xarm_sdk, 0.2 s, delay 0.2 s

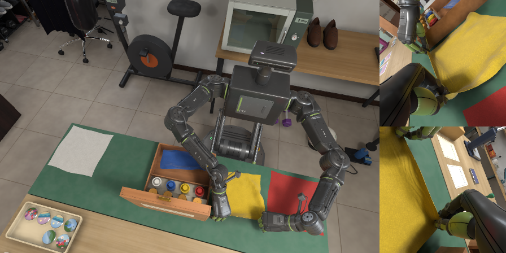R 616 -70 796, 19 -19 -96, 79 62 4, 0, tips 19 49 124, 23 57 127, 7 49 126, -13 47 122, -27 49 109. L 594 133 794, 1 -10 -100, -3 99 -10, 0, tips 14 -49 122, 23 -52 126, 3 -46 124, -12 -47 122, -28 -48 110. Base. Camera 862 -153 1864, -53 -12 -84, -24 97 1
right.set_servo_cartesian([615.6, -70.2, 796.1, 177.7, 15.3, 127.5])
right.set_gripper_position(0)
right.move_thumb(18.8, 48.8, 124.1)
right.move_index(23.1, 57.3, 127.4)
right.move_middle(7.3, 49.1, 125.9)
right.move_ring(-12.8, 47.3, 121.7)
right.move_little(-27.2, 48.9, 109.4)
left.set_servo_cartesian([593.8, 133.1, 794.1, -174.5, 0.3, -178.0])
left.set_gripper_position(0)
left.move_thumb(13.6, -49.3, 121.9)
left.move_index(22.9, -51.5, 126.1)
left.move_middle(3.1, -45.6, 124.5)
left.move_ring(-12.2, -46.5, 122.0)
left.move_little(-27.7, -48.5, 109.6)
base.move(0.0, 0.0, 0.0)

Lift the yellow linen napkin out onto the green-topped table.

right.set_servo_cartesian([618.5, -71.5, 794.5, 177.7, 15.5, 127.4])
right.set_gripper_position(4)
right.move_thumb(18.8, 76.8, 109.1)
right.move_index(19.1, 35.3, 118.4)
right.move_middle(5.3, 39.1, 120.9)
right.move_ring(-12.8, 48.1, 121.7)
right.move_little(-28.1, 50.9, 109.4)
left.set_servo_cartesian([596.9, 136.3, 792.3, -174.8, 0.5, -177.9])
left.move_thumb(18.6, -70.3, 109.9)
left.move_index(18.9, -32.5, 117.1)
left.move_middle(5.1, -39.6, 120.5)
left.move_ring(-13.2, -48.5, 122.0)
left.move_little(-27.7, -50.5, 109.6)
base.move(0.0, 0.1, 0.0)
